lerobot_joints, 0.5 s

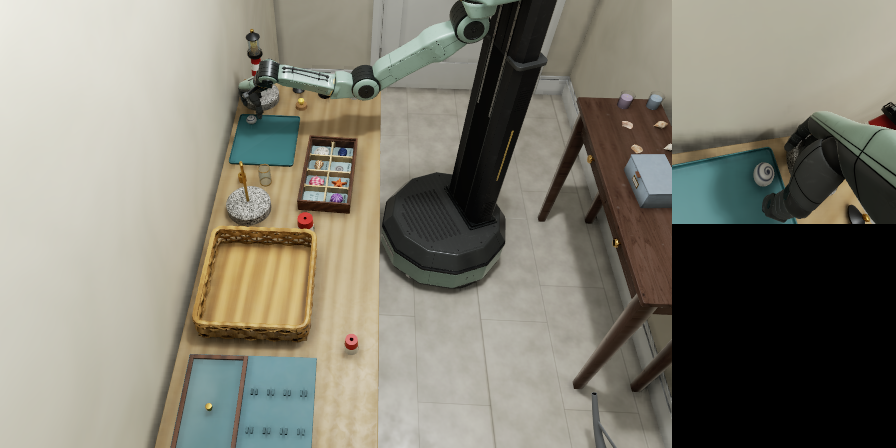R joints 15 50 57 -29 -85 51, 786 -287 67, -1 0 -100, 34 -94 -1, 52, tips 20 9 149, 20 107 150, 8 52 90, -13 48 79. Torso joints 552. Base. Camera 1041 1440 1522, -20 -59 -79, -94 33 0
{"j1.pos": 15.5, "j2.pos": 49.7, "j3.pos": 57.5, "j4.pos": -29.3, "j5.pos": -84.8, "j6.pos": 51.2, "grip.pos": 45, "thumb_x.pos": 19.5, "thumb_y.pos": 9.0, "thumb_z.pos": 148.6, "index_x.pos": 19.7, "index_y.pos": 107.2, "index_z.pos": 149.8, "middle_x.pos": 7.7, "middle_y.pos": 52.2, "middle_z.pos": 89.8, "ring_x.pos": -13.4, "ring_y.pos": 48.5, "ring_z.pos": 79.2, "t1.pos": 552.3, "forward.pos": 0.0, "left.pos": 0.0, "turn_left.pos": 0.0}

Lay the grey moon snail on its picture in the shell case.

{"j1.pos": 15.4, "j2.pos": 49.9, "j3.pos": 56.3, "j4.pos": -29.7, "j5.pos": -83.8, "j6.pos": 52.4, "grip.pos": 27, "thumb_x.pos": 19.5, "thumb_y.pos": 22.4, "thumb_z.pos": 148.6, "index_x.pos": 19.7, "index_y.pos": 89.7, "index_z.pos": 149.8, "middle_x.pos": 7.7, "middle_y.pos": 52.1, "middle_z.pos": 89.8, "ring_x.pos": -13.4, "ring_y.pos": 48.3, "ring_z.pos": 78.9, "t1.pos": 552.3, "forward.pos": -0.1, "left.pos": 0.0, "turn_left.pos": 0.0}
